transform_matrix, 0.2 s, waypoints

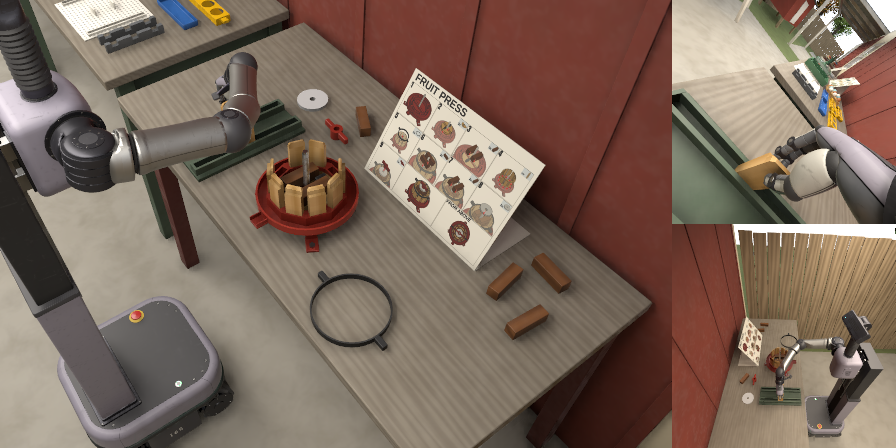R 503 138 102, 0 0 -100, 1 100 0, 11, tips 13 25 105, 21 48 106, 5 49 105, -8 35 48. Base. Camera -82 -1151 1245, 38 52 -77, 81 -59 0
matrix: -1.000 0.012 0.000 0.503 0.012 1.000 -0.003 0.138 0.000 -0.003 -1.000 0.102; gripper: 0.011; thumb: 0.013 0.025 0.105; index: 0.021 0.048 0.106; middle: 0.005 0.049 0.105; ring: -0.008 0.035 0.048
base: 0.000 0.000 0.000

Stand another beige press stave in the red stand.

matrix: -1.000 0.011 0.000 0.502 0.011 1.000 -0.004 0.137 0.000 -0.004 -1.000 0.101; gripper: 0.000; thumb: 0.014 0.044 0.098; index: 0.017 0.035 0.101; middle: 0.005 0.043 0.102; ring: -0.008 0.036 0.047
